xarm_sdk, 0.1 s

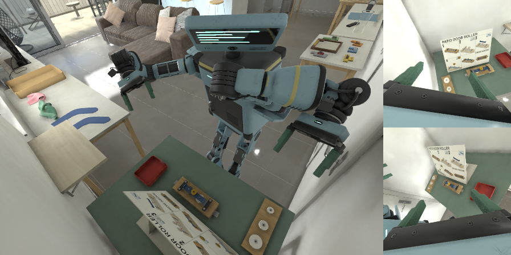R 480 -109 418, 15 76 -63, 75 -50 -43, 110. L 296 469 446, 81 3 -58, -17 -94 -29, 110. Base. Camera 656 531 877, -38 -58 -72, -78 62 -9
right.set_servo_cartesian([480.4, -109.2, 417.8, -145.8, -40.5, 32.8])
right.set_gripper_position(850)
left.set_servo_cartesian([295.6, 469.4, 446.5, -153.8, -49.7, -30.6])
left.set_gripper_position(850)
base.move(0.0, 0.0, 0.0)

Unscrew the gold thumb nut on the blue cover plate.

right.set_servo_cartesian([479.8, -109.5, 418.5, -145.8, -40.6, 32.8])
left.set_servo_cartesian([295.1, 469.0, 447.1, -153.8, -49.7, -30.6])
base.move(-1.4, -20.1, 6.1)
